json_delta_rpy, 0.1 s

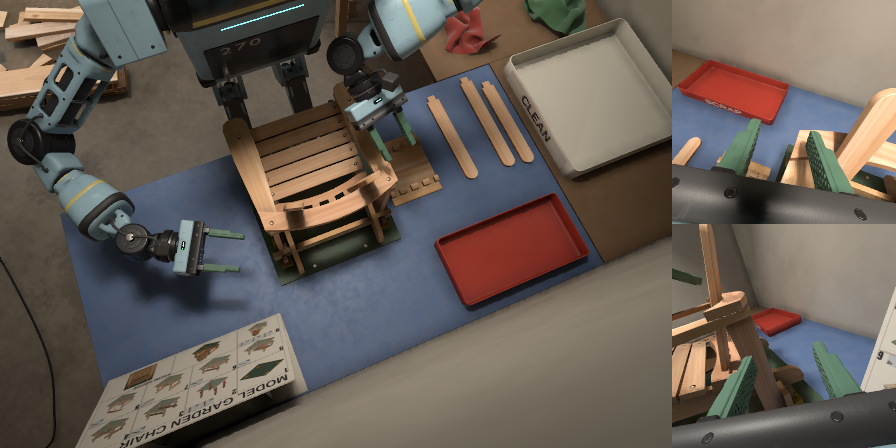R 518 -219 176, 44 89 -8, 89 -45 -3, 60. L 462 168 289, 81 23 -53, 21 -97 -10, 50. Base. Camera 782 -126 1112, -25 13 -96, 38 93 3

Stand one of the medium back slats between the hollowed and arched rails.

{"left": {"position": {"x": 0.4, "y": 21.8, "z": -17.0}, "rotation": {"roll": -0.9, "pitch": 6.1, "yaw": -0.3}}}
